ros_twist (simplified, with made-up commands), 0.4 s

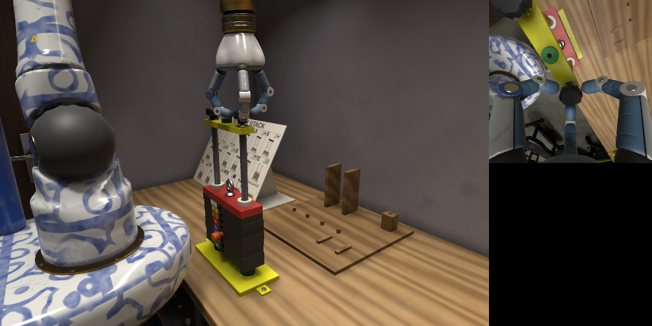R 343 -15 346, 1 0 -100, 55 -83 0, 38, tips 0 -27 132, 24 13 132, -23 13 133. Base. Camera 31 -518 431, 51 81 -28, 84 -54 -3

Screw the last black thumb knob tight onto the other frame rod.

twist: {linear: {x: 0.000, y: 0.000, z: -0.001}, angular: {x: -0.02, y: 0.00, z: 2.08}}
gripper: {position: 0.038}
thumb: {thumb_x: 0.000, thumb_y: 0.000, thumb_z: 0.000}
index: {index_x: 0.000, index_y: 0.000, index_z: 0.000}
middle: {middle_x: 0.000, middle_y: 0.000, middle_z: 0.000}
cmd_vel: {linear: {x: 0.000, y: 0.000}, angular: {z: 0.000}}
